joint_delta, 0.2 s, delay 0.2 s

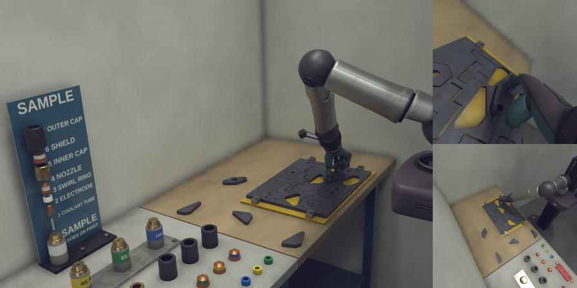R joints -14 67 -46 104 25 13 60, 469 -272 36, 2 0 -100, 1 -100 0, 66, tips 15 7 125, 24 88 126, 6 88 125, -10 43 56, -22 42 51. Torso joints 788. Base. Camera -159 1220 723, 58 -75 -33, -80 -60 -6

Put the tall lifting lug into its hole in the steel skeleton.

R485486488504496516500512t500492500i500506500m500507500r500499501l501499502 B500500500
